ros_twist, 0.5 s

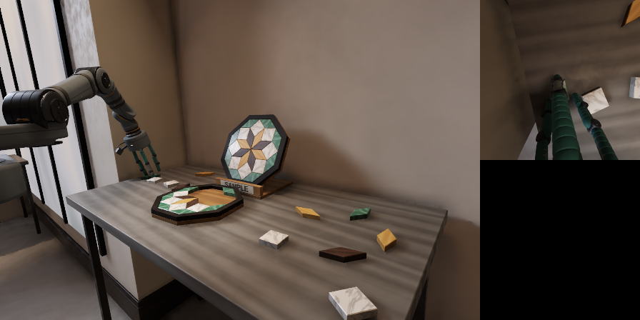R 659 316 25, 31 2 -95, 52 -84 15, 56. Base. Camera 76 -834 317, 70 68 -21, 69 -72 -6

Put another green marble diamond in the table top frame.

twist: {linear: {x: -0.003, y: -0.001, z: 0.035}, angular: {x: -0.04, y: 0.22, z: 0.11}}
gripper: {position: 0.056}
cmd_vel: {linear: {x: 0.000, y: 0.000}, angular: {z: 0.000}}
